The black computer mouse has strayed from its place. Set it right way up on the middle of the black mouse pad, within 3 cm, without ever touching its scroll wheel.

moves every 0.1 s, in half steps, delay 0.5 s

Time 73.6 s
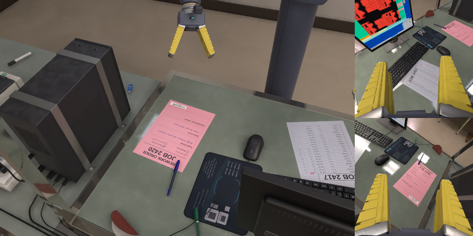C549 R497667468496563422402484492110e451637585 L621666394429556458450501586110e742606441

hold
R510504493501502499500
R525510483503506497500
R544520468504510496500
R563530456506514495500
R575538448506518495500
R579540444506520495500
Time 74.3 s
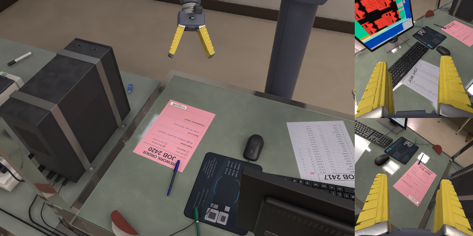C549 R497667468496563422401484493110e451637585 L621666394429556458450501586110e742606441

R578542443509520495500
R576544444509520495476
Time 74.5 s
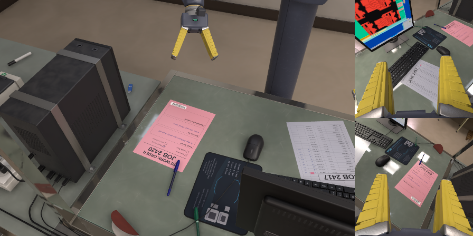C549 R501668465495564423401486495110e452639581 L621666394429556458450501586110e742606441

R576548444507520493500e576558396
R575550445507520493500e582556406
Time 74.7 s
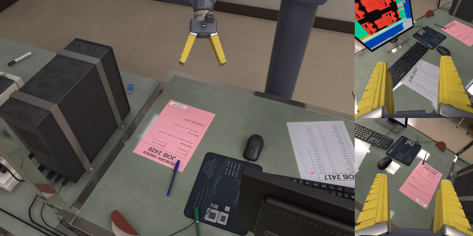C549 R508672460492566425401488500110e454644570 L621666394429557458450501586110e742606441

R573554447507520493500e585550415
R572556445507518493500e586544425
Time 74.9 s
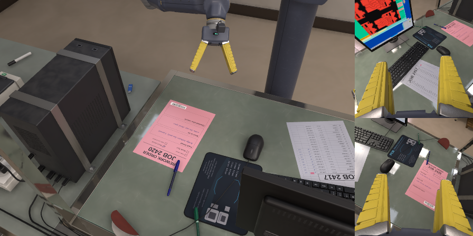C549 R517677454488568428401491508110e459651556 L621666394429557458450501586110e742606441

R568560446507518493500e587542435
R562566446507520493500
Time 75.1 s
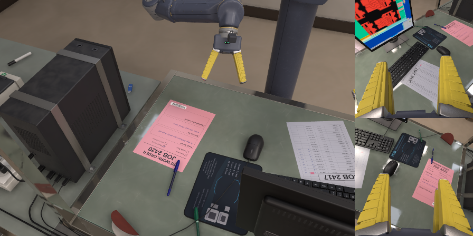C549 R525682447484570431401493515098e466656543 L621666394429557458449501586110e742606441

R553570449507518493500
R540574452506518495500
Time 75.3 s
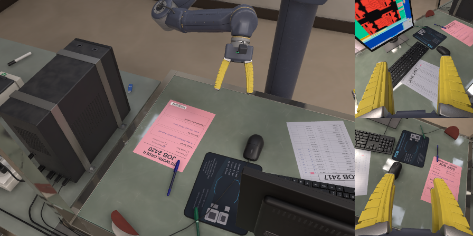C549 R533688441481573434403495522087e475663532 L621666394429557458449501586110e742606441

R524568461503514494500
R510556475502508496500
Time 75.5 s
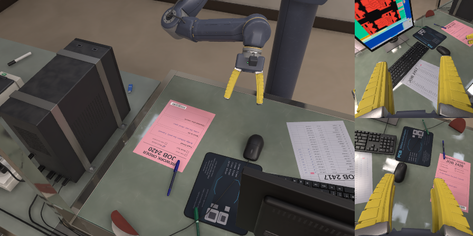C549 R541694435479576438404497529087e484668524 L621666394429557458449501586110e742606441

R499534487
hold
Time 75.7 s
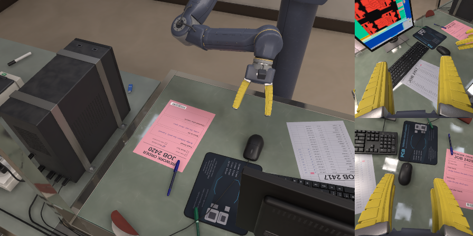C549 R548701429476578442407498536087e494672517 L621666394429557458449501586110e742606441

hold
R500500500
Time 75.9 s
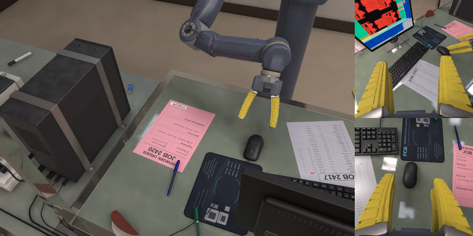C549 R552710424474580446410499543087e502675513 L621666394429557458450501586110e742606441

hold
R499504499
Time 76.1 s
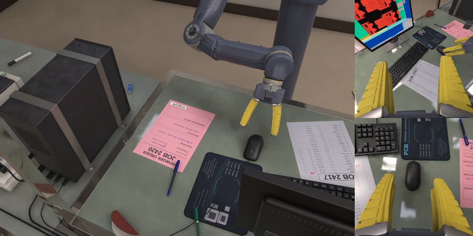C549 R552715422473580447411500545087e505676511 L621666394429557458450501586110e742606441

R495518491
R489536483
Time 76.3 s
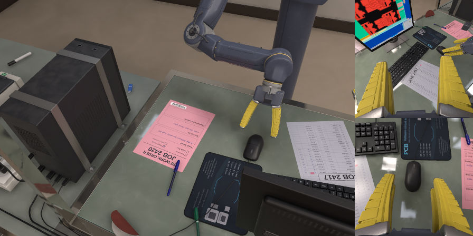C549 R552716421473580447411500545087e506677512 L621666394429556458450501586110e742606441

R487550477500498500500
R488556478500496500485
R492546483
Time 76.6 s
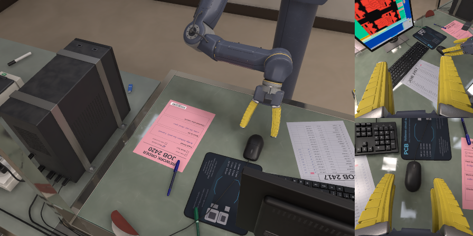C549 R552716421473580447410500544087e506677512 L621666394429556458450501586110e742606441

R496530490
R500514497
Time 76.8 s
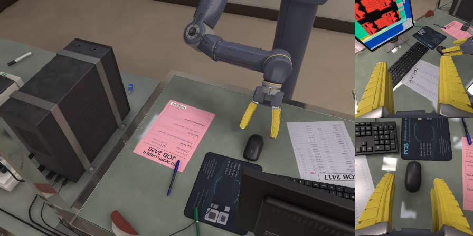C549 R552717421473580447410500544087e506677512 L621666394429556458450501586110e742606441

R500504500
hold
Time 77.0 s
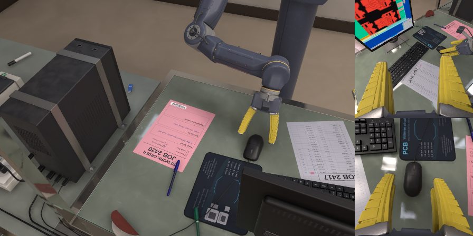C549 R550723418473580447410500544087e506677511 L621666394429556458450501586110e742606441

R499504501500500500473
hold
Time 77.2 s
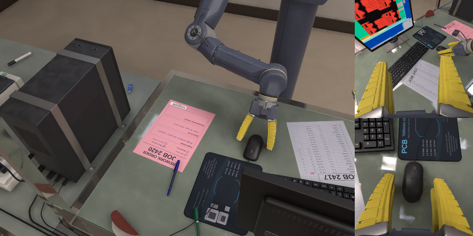C549 R549728416474580447410499543087e507677511 L621666394429557458450501586110e742606441

hold
hold
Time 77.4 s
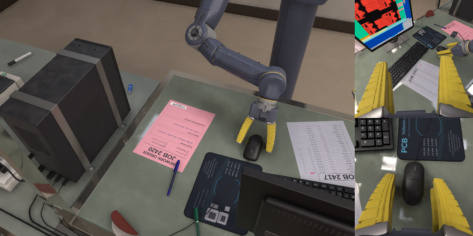C549 R549730415474580446410500543082e507677511 L621666394429556458450501586110e742606441

R499500499
R499482496
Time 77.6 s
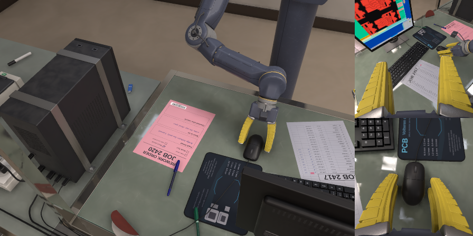C549 R550730415474580446410500543073e507677511 L621666394429556458450501586110e742606441

R496462493
R492454488
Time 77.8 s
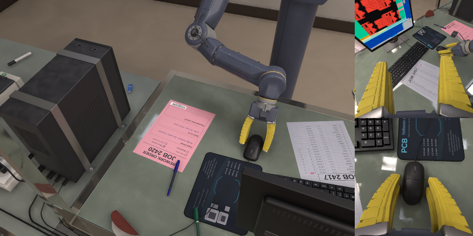C549 R549729416474580446410500543058e507677511 L621666394429556458450501586110e742606441

R491460487
R493476490
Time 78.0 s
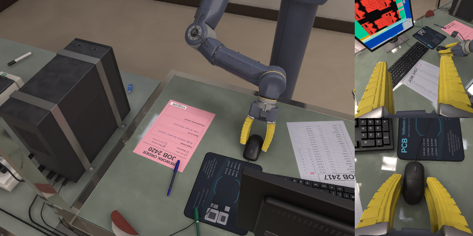C549 R549729416474580446410500543056e507677511 L621666394429556458450501586110e742606441

hold
R500498500500500500500
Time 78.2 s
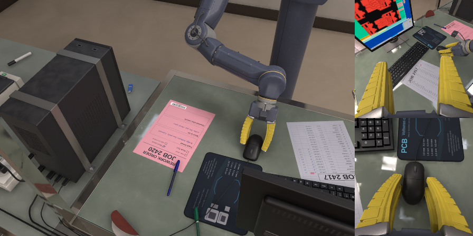C549 R549728415474580446410500543056e507677511 L621666394429556458450501586110e742606441

hold
R497498497
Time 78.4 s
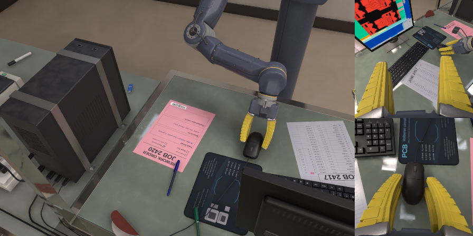C549 R548723414474580446410500543056e505675510 L621666394429556458450501586110e742606441

R485496481
R472494463500498500500
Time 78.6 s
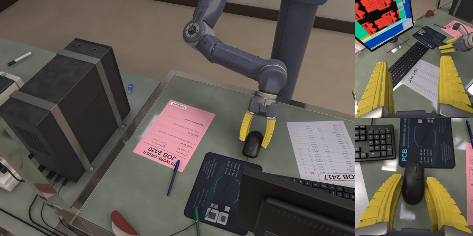C549 R548720413474580446410500543056e505674509 L621666394429556458450501586110e742606441

R457492441500494500500
R445490425500494500500
R437492416499494499500
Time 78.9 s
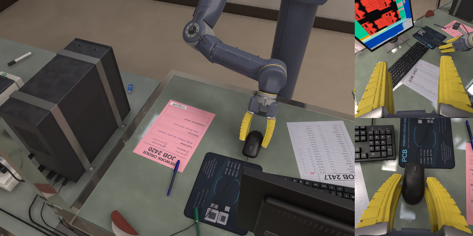C549 R548720413474580446410500543056e505673509 L621666394429556458450501586110e742606441

R435496414499494499500
R435506413499494499500
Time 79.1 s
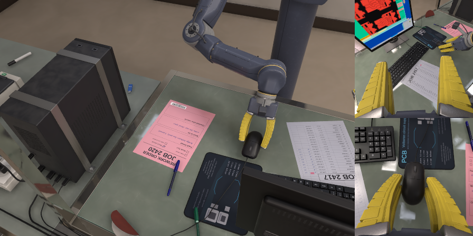C549 R546720411474580446410500543056e505673508 L621666394429556458450501586110e742606441

R439516418497494500500
R451532434
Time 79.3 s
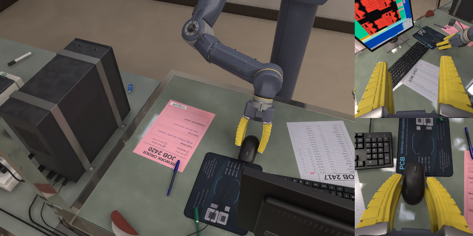C549 R542719405475581446409499541056e504669505 L621666394429556458450501586110e742606441

R462540453499498501500
R480540475
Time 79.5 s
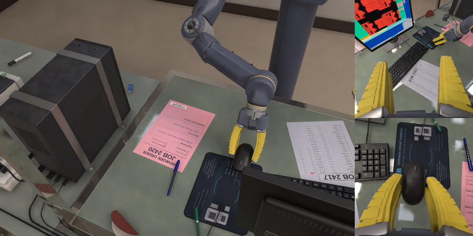C549 R535718396476581446408500540056e504664501 L621666394429557458450501586110e742606441

R492530491
R500516500
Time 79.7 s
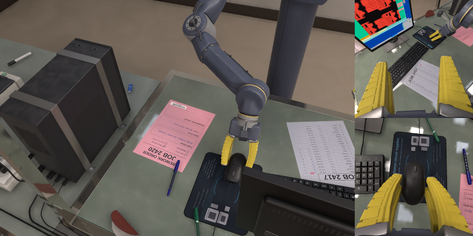C549 R528719386478581446407500538056e506660497 L621666394429557458450501586110e742606441

hold
hold
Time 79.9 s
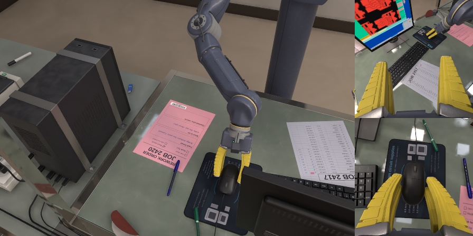C549 R522722379479581445407500536056e511657492 L621666394429557458450501586110e742606441

R500500500500500500522
R500502500
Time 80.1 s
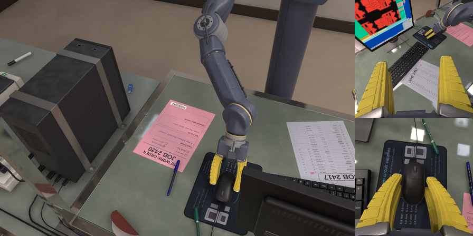C549 R519727375479581445407500536056e516657490 L621666394429557458450501586110e742606441

hold
hold
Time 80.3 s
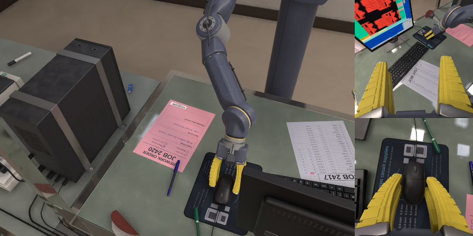C549 R519729375479581445407500536056e517657490 L621666394429556458450501586110e742606441

hold
hold
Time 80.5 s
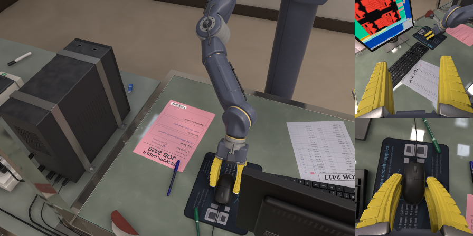C549 R519729375479581445407500536056e517658490 L621666394429556458450501586110e742606441

R500500500500500500507
R501488504
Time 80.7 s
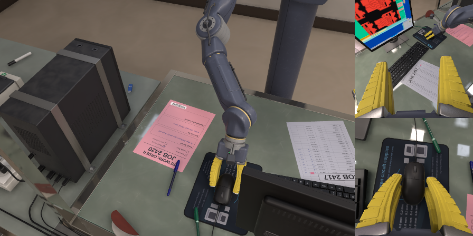C549 R519729375479580445407500536057e517658490 L621666394429556458450501586110e742606441

R504470510
R507448523
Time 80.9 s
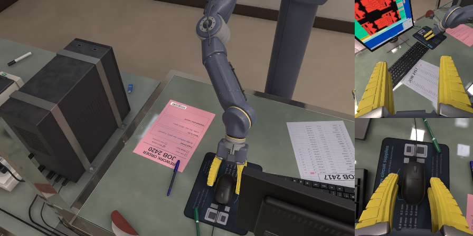C549 R519729375479581445407500536078e517658490 L621666394429556458450501586110e742606441

R512430537
R516422547
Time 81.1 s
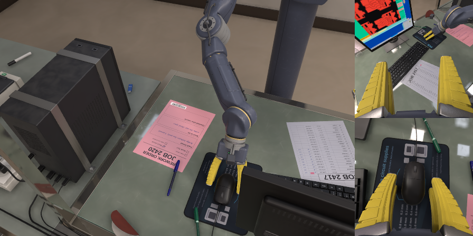C549 R519729375479581445407500536079e517658490 L621666394429556458450501586110e742606441

R520422552
R519434548
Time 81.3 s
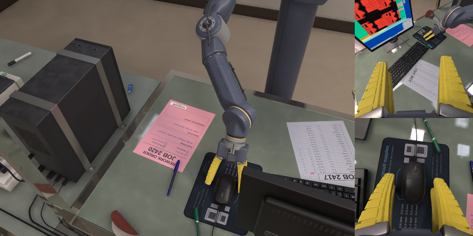C549 R519728375479581445407500536087e516658490 L621666394429556458450501586110e742606441

R512452537
R506474522
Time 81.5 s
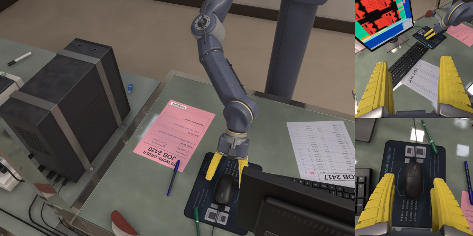C549 R520722378478580444407500536087e511657492 L621666394429556458450501586110e742606441

R504490507
hold
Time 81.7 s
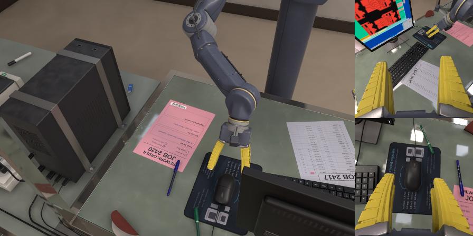C549 R522714383478580444407500536087e504656496 L621666394429556458450501586110e742606441

hold
hold
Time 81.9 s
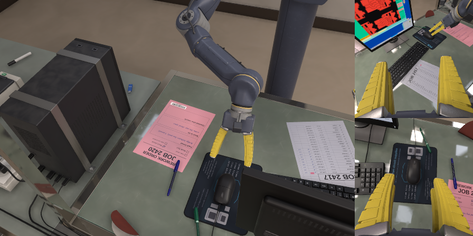C549 R524706389479580444407500536087e499655499 L621666394429556458450501586110e742606441

hold
hold
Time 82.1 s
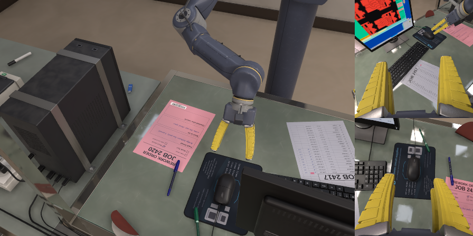C549 R525703391479580444407500536087e497654500 L621666394429556458450501586110e742606441

hold
hold
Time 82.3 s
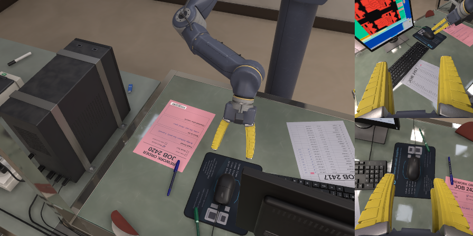C549 R525702391479580445407500536087e497654500 L621666394429556458450501586110e742606441

hold
hold
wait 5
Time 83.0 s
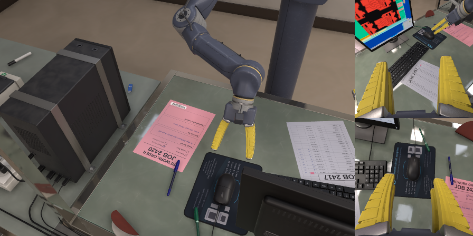C549 R525703391479581445407500536087e497654500 L621666394429556458450501586110e742606441

hold
hold
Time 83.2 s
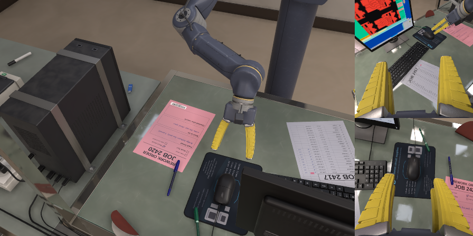C549 R525703391479581445407500536087e497654500 L621666394429556458450501586110e742606441

hold
hold
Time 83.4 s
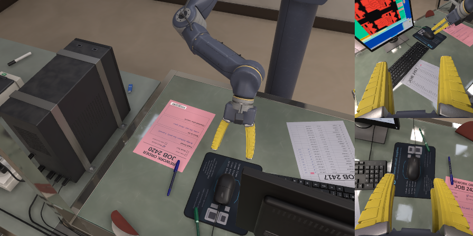C549 R525703391479580445407500536087e497654500 L621666394429556458450501586110e742606441

hold
hold
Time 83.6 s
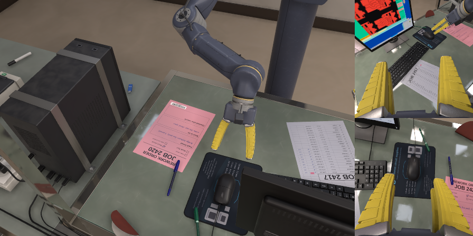C549 R525703391479580445407500536087e497654500 L621666394429556458450501586110e742606441

done
